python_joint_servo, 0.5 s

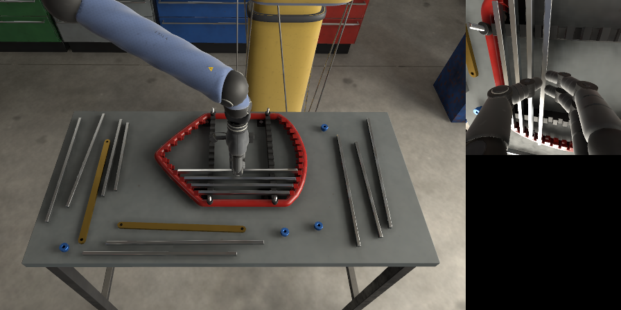R joints 78 44 -113 116 -61 -28 -23, 608 -210 899, 14 2 -99, -99 0 -14, 3, tips 0 -13 175, 15 13 177, -15 13 178. Torso joints 929. Base. Camera 1266 -232 1881, -59 1 -81, -1 100 1
arm.servo_j([1.366, 0.768, -1.972, 2.028, -1.060, -0.495, -0.399])
arm.gripper.move(0.003)
arm.move_thumb(0.000, -0.013, 0.175)
arm.move_index(0.015, 0.013, 0.177)
arm.move_middle(-0.015, 0.013, 0.178)
torso.move(0.929)
base.move(0.000, 0.000, 0.000)

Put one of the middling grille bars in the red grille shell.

arm.servo_j([1.365, 0.772, -1.972, 2.028, -1.057, -0.495, -0.405])
arm.gripper.move(0.002)
arm.move_thumb(0.000, -0.015, 0.175)
